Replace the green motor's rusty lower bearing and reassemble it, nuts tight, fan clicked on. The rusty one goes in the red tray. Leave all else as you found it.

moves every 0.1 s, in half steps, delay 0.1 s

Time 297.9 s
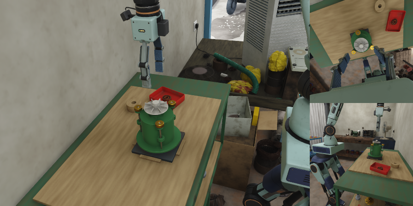C535 R491598426499600501539500592090e575520397

hold
hold
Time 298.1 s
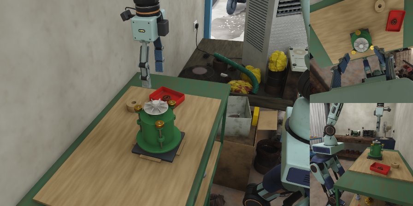C535 R491598426499600501539500592090e575520397

done
